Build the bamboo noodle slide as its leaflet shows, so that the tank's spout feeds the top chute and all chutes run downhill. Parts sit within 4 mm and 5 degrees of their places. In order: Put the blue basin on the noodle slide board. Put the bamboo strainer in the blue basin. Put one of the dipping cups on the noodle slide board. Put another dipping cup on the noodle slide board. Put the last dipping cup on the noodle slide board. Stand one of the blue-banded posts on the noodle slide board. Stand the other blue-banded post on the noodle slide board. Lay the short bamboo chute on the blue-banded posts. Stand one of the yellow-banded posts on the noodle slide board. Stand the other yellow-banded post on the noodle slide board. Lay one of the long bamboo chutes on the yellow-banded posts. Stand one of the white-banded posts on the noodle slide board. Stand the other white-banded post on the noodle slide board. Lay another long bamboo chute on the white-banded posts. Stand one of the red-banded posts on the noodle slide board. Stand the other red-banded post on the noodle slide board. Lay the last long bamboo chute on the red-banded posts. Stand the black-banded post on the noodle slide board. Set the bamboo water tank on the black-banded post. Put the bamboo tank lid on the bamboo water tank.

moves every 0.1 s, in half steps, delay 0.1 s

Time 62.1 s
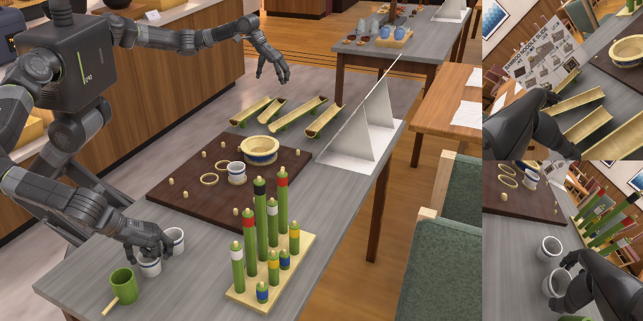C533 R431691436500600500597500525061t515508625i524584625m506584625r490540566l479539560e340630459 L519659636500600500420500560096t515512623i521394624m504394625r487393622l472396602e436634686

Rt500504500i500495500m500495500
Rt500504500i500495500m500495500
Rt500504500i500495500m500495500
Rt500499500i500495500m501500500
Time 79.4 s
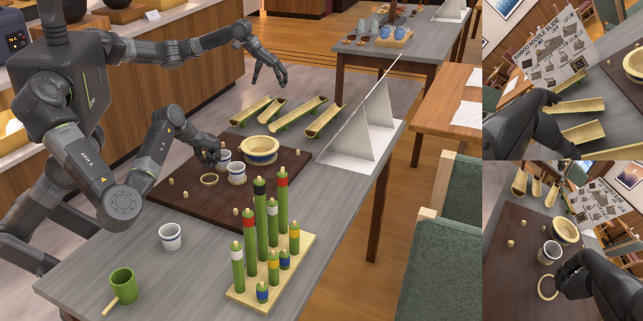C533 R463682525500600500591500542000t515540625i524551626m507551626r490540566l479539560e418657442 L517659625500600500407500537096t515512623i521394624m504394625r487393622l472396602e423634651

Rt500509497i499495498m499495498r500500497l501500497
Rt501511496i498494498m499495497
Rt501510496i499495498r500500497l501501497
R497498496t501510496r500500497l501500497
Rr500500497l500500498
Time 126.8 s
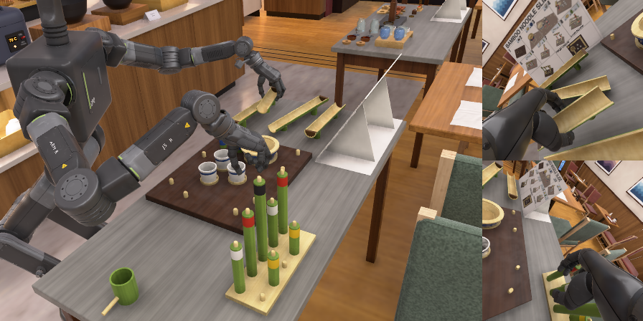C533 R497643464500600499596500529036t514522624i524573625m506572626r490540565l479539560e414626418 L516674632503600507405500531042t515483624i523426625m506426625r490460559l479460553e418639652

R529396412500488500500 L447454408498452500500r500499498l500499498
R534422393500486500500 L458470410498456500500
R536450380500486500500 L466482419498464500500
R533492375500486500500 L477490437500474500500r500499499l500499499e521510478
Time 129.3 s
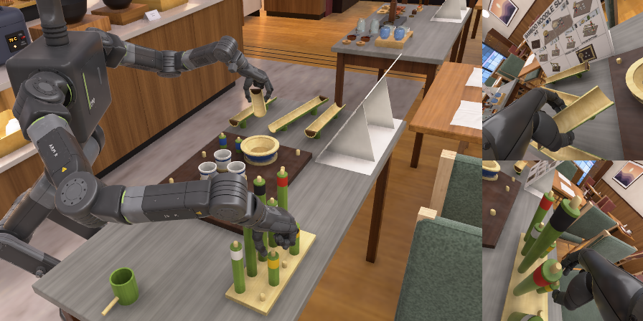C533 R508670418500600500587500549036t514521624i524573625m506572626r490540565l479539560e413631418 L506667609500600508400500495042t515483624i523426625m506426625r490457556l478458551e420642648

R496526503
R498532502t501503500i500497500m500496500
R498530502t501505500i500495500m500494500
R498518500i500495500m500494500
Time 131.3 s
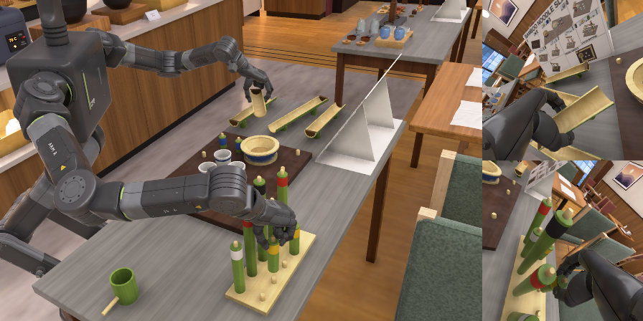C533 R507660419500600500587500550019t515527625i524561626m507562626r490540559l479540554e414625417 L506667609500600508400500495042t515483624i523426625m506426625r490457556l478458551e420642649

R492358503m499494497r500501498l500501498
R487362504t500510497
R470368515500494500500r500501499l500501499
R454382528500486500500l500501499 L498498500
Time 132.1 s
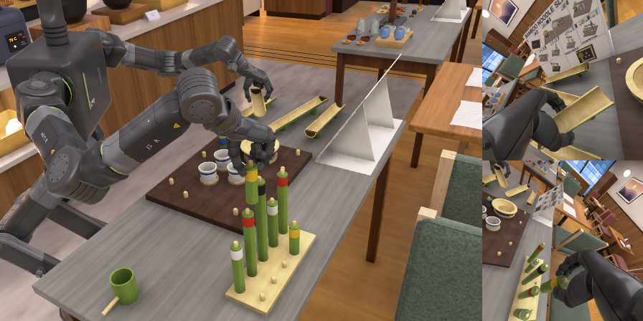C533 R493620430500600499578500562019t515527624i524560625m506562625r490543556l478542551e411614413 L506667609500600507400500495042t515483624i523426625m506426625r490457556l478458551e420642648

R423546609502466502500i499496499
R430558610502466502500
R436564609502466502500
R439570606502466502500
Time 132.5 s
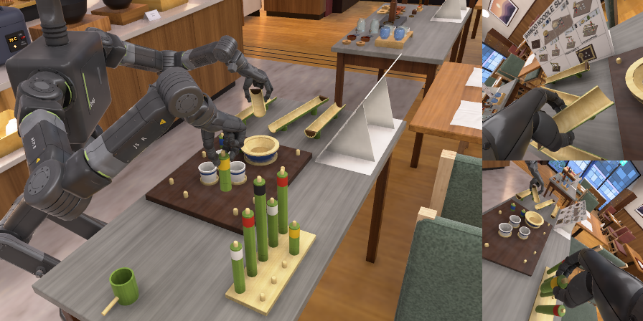C533 R480629450500600499562500578019t515527624i524560625m506562625r490543556l478542551e403620410 L506667609500600507400500495042t515483624i523426625m506426625r490457556l478458551e420642648

R441574606502466502500
R445580603502466500500
R449584602502466500500
R454588595500468500500e504538513
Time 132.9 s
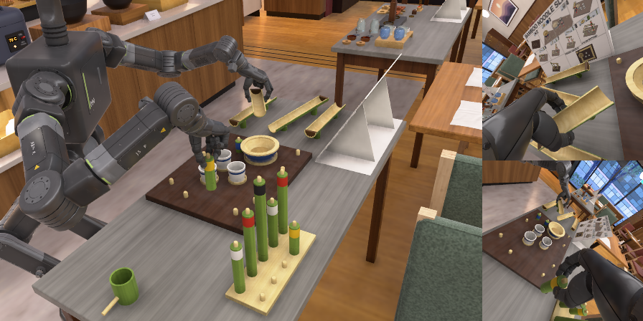C533 R469643469500600499544500590019t515527624i524560625m506562625r490543556l478542551e401627411 L506667609500600507400500495042t515483624i523426625m506426625r490457556l478458551e420642648

R461584582500472500500
R469578564500476500500
R479566544502482500500
R486552527502488500500
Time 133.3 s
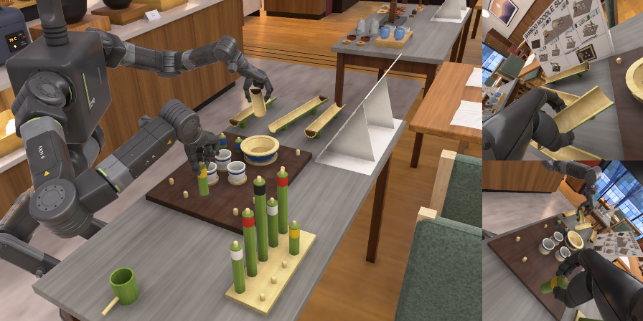C533 R463660484500600499527501596019t515527624i524560625m506562625r490543556l478542551e402633414 L506667609500600507400500495042t515483624i523426625m506426625r490457556l478458551e420642648

R492532512
hold
hold
hold
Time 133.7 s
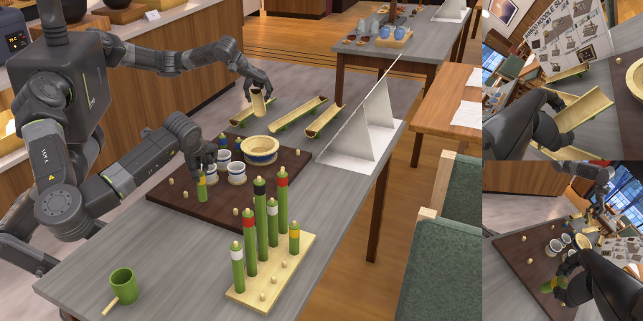C533 R461665486500600500523500597019t515527624i524560625m506562625r490543556l478542551e402635414 L506667609500600507400500495042t515483624i523426625m506426625r490457556l478458551e420642648

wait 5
R498492498 L498492500
R498478498e499488504 L498476500500500498500e496496489
R498460500e497476509 L498456500e495484481
R498444500e498464513 L498440500e496472474
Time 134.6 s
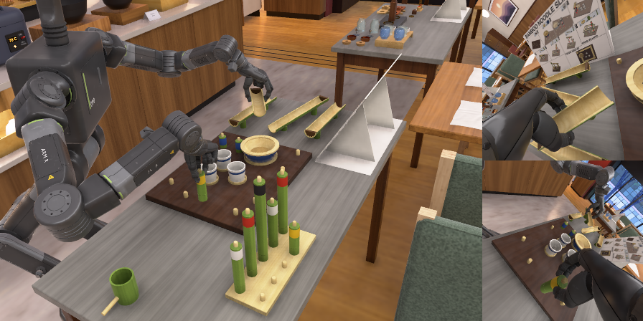C533 R461664486500600500523500597019t515527624i524560625m506562625r490543556l478542551e402635414 L506666609500600507400500495042t515483624i523426625m506426625r490457556l478458551e420642648

R496442501e500462512 L496442501e498466476
R498444500e500460510 L498446500e498466478
R500452500e497462509 L498454500e497466480
R500458500e497462509 L500458500e495468481
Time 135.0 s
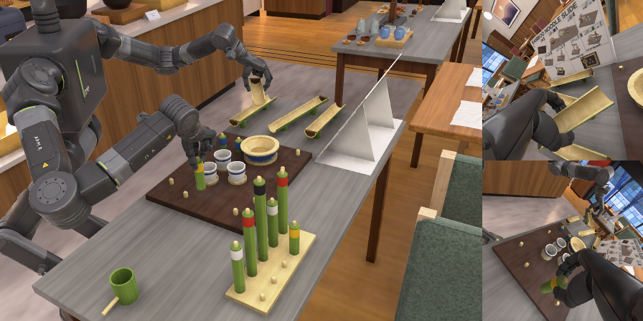C533 R461652486500600500524500597019t515527624i524560625m506562625r490543556l478542551e401626417 L506654609500600507400501495042t515483624i523426625m506426625r490457556l478458551e419635643

R498470500i499497499m500492497e493468509 L498472500e492474479
Re495484507 Le495492483
R498496500
hold
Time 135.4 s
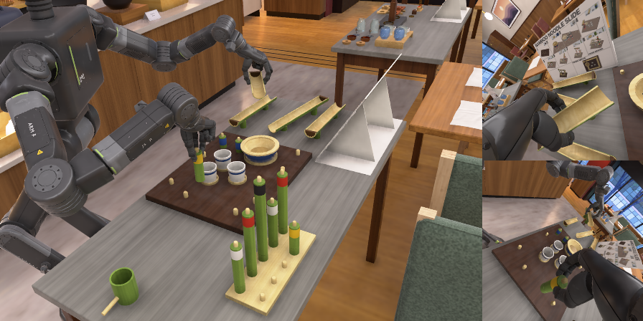C533 R461648486500600500524500597019t515527624i523560625m507562625r490543556l478542551e400622418 L506649609500600507400501495042t515483624i523426625m506426625r490457556l478458551e418632640

hold
hold
L498472498500494500500
L499446492500486500500
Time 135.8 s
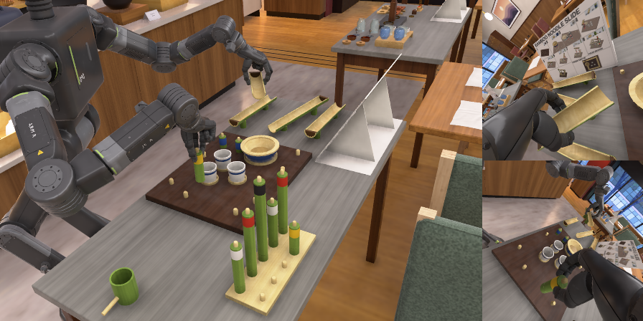C533 R462648486500600500524500597019t515527624i523560625m507562625r490543556l478542551e400622418 L506649609500600507400500495042t515483624i523426625m506426625r490457556l478458551e418632640

L495418468502470500500
L484418440502456500500
L462450409502446498500
L442494398502444498500
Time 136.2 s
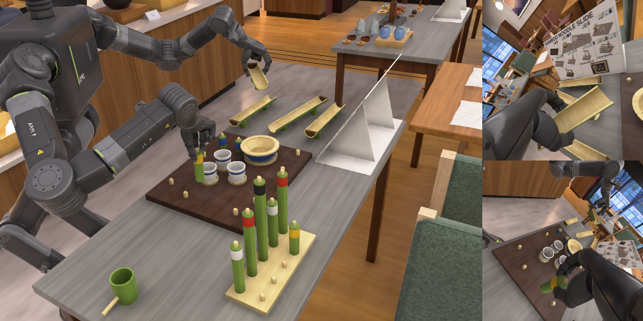C533 R462648486500600500524500597019t515527624i523560625m507562625r490543556l478542551e400622418 L504636602499600508403501474042t515483624i523426625m507426625r490457556l478458551e428629631

L438528409502452498500e521500460
L446536434502462500500e525450516
L456542457502468500500e531410547
L455546465500468502500e534402535
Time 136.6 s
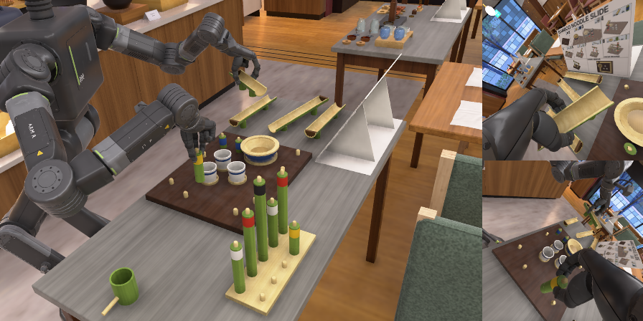C533 R462648486500600500524500597019t515527624i523560625m507562625r490543556l478542551e400622418 L494640586499600509415503447042t515483624i523426625m507426625r490457556l478458551e432623629

L448562458498460502500e538408508
L439580450500452502500e545418476
L437592452502450500500e541444456
L446588461502454500500e531476446
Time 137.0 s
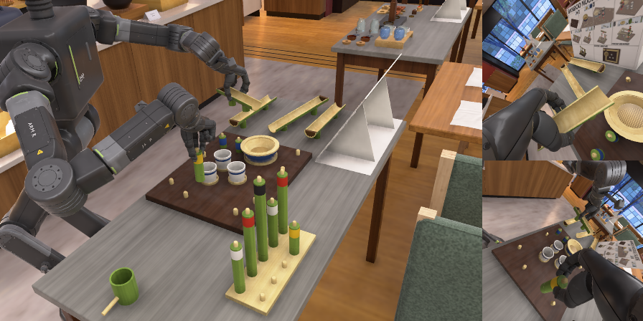C533 R462648486500600500524500597019t515527624i523560625m507562625r490543556l478542551e400622418 L484654577496600509432504427041t515483624i523426625m507426625r490457556l478458551e440608627

L463576474500466500500e519496456
Rt499511498i500497499m499491496 L478560488498480500500e511500470
L489538498e506498487
hold
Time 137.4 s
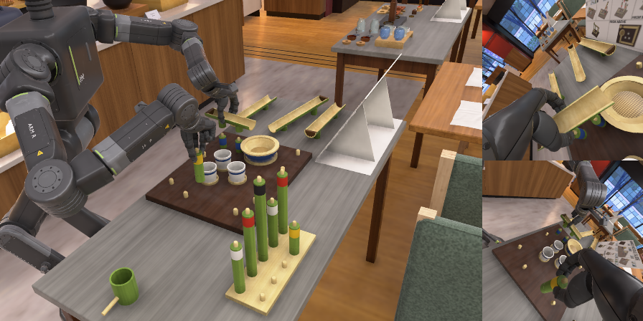C533 R462648486500600500523500597019t515527624i524560625m506562625r490543556l478542551e400622418 L478668573495600508448505415041t515483624i523426625m507426625r490457556l478458551e442607620

hold
hold
hold
R498498502
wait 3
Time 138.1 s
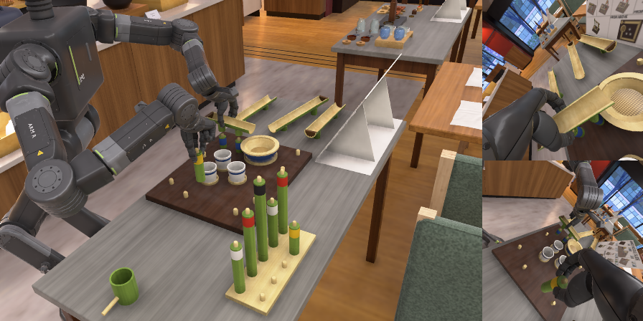C533 R462648486500600500524500597019t515527625i524560625m506561625r490543556l478542551e400622418 L478669573495600508448504415041t515483624i523426625m507426625r490457556l478458551e443607620

hold
L496498503502500500500
L495500505502500498500e502490500
L495500505e504484499
L497500505e504482499
L496504503i500505500m499508498e504488497
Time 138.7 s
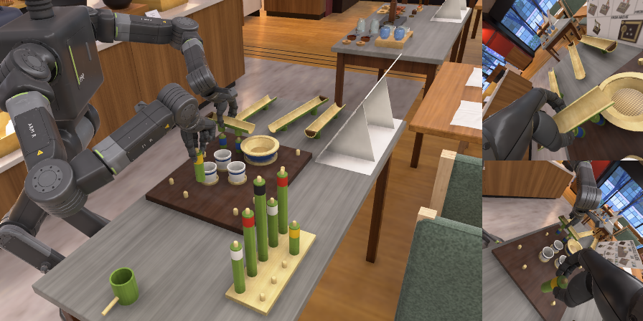C533 R462648486500600500524500597019t515527625i524560625m506561625r490543556l478542551e400622418 L477669573496600509448505415041t515483624i523426625m507426625r490457556l478458551e443605620

L498506500e503492495
L498510500e503496495
L498510502e503498495
L498512502e503498493
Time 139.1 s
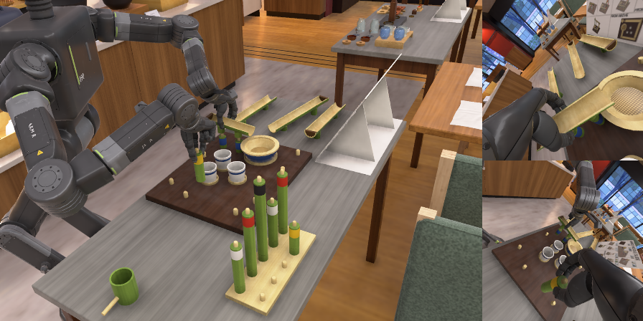C533 R462648486500600500524500597019t515527625i524560625m506561625r490543556l478542551e400622418 L477671573496600509448505415041t515483624i523426626m506427625r490457556l478458551e444604620

L498510502e503496493
L498510500e503496493
L498510502
L498512502
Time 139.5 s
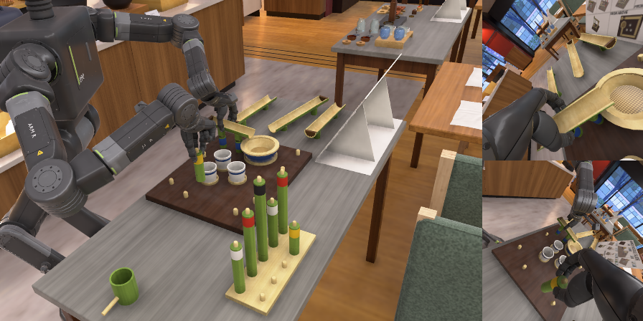C533 R462648486500600500523500597019t515527625i524560625m506561625r490543556l478542551e400622418 L477674573496600509448505415041t515483624i523426626m506427625r490457556l478458551e444603619

L498510502
L498508500
hold
hold
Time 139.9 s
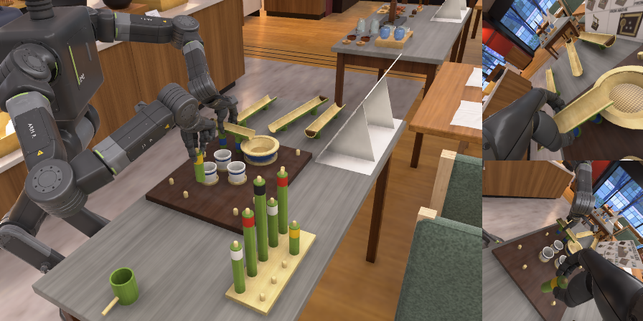C533 R462648486500600500524500597019t515527625i524560625m506561625r490543556l478542551e400622418 L477675573496600509448505415041t515483624i524427626m506427625r490457556l478458551e444604619

hold
hold
L496498503t500491499m500506498
Lt500496500i500502500m500502500
L498498502502500500500t500503500i500498500m500498500
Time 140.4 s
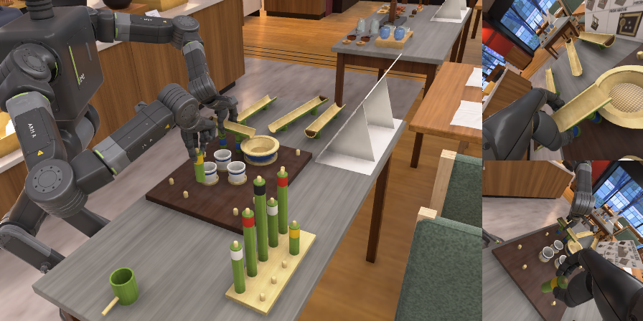C533 R462648486500600500523500597019t515527625i524560625m506561625r490543556l478542551e400622418 L477676573496600508448505415032t515477624i523429625m506431624r490457556l478458551e444605619

L498498502t500507500i500496500m500495501
Lt500506500i500496500m500495500
Lt500504500i500496500m500496500
hold
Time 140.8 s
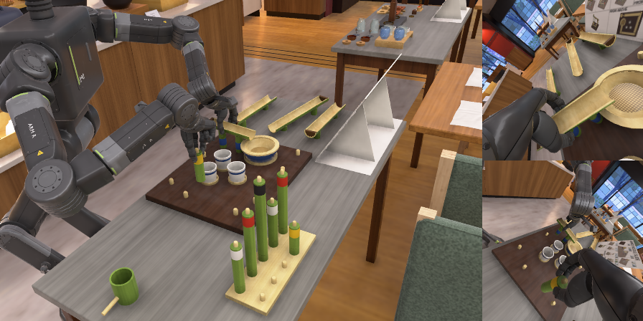C533 R462648486500600500524500597019t515527625i524560625m506561625r490543556l478542551e400622418 L477676573496599509448506415044t515484624i523425626m506425625r490457556l478458551e444605618

Li500498500m500498500
Lt500499500i500498500r500501502l500500503
Lr500502506l500501504
R496498503 L498496502t500501501i500498500m500498501r500502504l501503506
R488502514500502500500 L498480502t500506501i500494500m501493501r500502506l501501503e504480501
